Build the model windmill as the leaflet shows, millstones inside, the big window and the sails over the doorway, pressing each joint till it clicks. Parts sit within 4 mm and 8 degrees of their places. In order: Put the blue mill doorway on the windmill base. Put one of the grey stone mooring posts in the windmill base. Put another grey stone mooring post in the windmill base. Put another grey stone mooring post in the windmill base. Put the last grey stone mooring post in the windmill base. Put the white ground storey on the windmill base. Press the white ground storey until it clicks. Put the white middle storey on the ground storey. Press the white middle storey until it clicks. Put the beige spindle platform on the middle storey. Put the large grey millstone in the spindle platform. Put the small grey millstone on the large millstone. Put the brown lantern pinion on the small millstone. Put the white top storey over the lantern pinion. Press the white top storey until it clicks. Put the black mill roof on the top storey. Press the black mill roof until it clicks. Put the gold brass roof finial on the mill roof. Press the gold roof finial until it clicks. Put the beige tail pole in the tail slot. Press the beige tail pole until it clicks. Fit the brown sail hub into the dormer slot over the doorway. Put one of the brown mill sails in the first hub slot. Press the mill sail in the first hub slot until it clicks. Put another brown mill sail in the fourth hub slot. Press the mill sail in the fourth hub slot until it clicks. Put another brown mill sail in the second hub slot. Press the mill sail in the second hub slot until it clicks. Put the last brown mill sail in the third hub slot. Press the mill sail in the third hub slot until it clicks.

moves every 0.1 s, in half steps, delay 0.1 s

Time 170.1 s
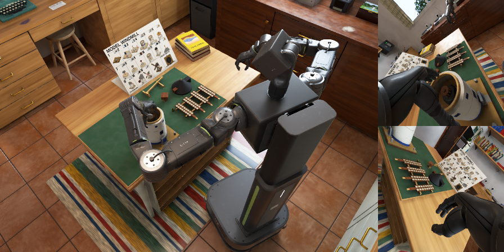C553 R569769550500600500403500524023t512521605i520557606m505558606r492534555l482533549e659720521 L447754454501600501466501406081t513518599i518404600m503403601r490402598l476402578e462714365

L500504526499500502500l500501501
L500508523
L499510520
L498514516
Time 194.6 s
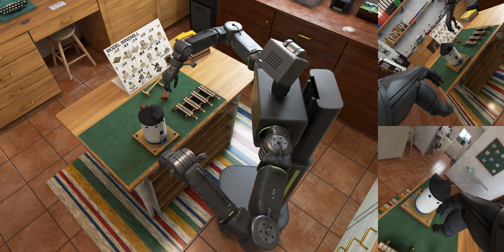C553 R472746493499600499429498430023t512521605i520557606m505558606r492534555l482533549e547713554 L480724369498600499557500418050t512492604i520430605m505429606r492466555l482467550e543708307

hold
R496510505497492500500t501498500i500502500m500502500
R494518511493482499500
R493526518490472497500
R490532523488464498500i500501499
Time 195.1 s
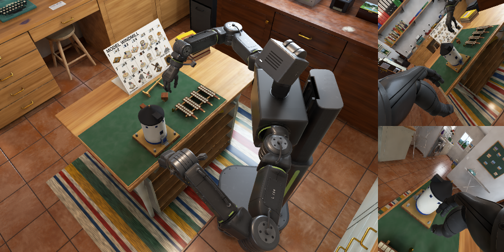C553 R472748493499600497434497425027t513520605i520559606m505559606r492534555l482533549e547714555 L480724369498600499557500418050t512492604i520430605m505429606r492466555l482467550e543708307

R488536528486460499500
R484538533487458500500 L498502503
R480538538486458502500
R479540542488456503500
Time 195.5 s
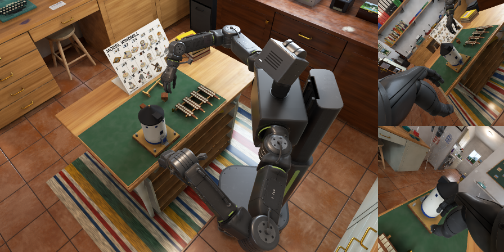C553 R471753497501599489453491412027t513520605i520559605m505560606r492534555l482533549e546718554 L480724369498600499557500418050t512492604i520430605m505429606r492466555l482467550e543708307

R478542544488456503500
R478546547490456503500
R478550547492456504500e460514473
R479556545493456505500e454500471
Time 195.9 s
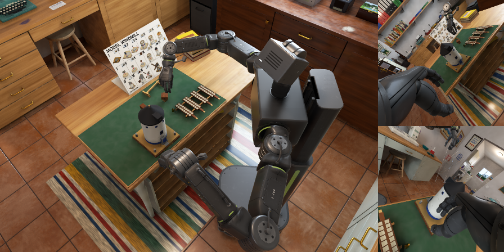C553 R467760505503598482477483404027t513520605i520560605m505560606r492534555l482533549e540722550 L480724369498600499557500418050t512492604i520430605m505429606r492466555l482467550e543708307

R480562541495456506500e451472469
R483570535499458507500e440446463
R488580528505460509500e443446459
R494592521511460512500e451470459
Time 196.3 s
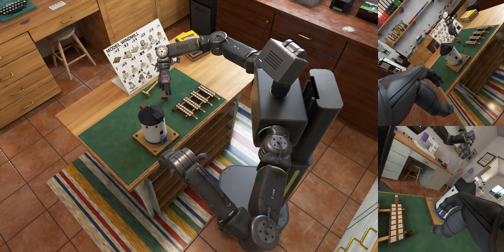C553 R465771510505598480504480402027t513520605i520560605m505560606r492534555l482533549e531720544 L480724369498600499557500418050t512492605i520430605m505429606r492466555l482467550e543708307

R504602501518464512500e465494470
R515610481524470512500e481502482
R518596471525478507500e492504491
R517574470523486506500e497500498
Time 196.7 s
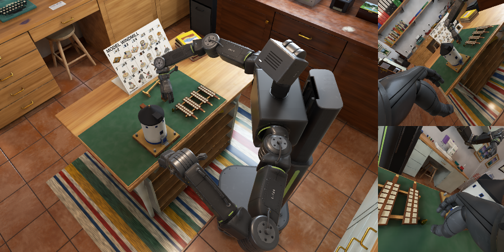C553 R466788510502600491525491404027t513520605i520560605m505560606r492534555l482533549e523719537 L480724369498600499557500418050t512492604i520430605m505429606r492466555l482467550e543708307

R510544477e502492501
Re500490503
R498510499
hold
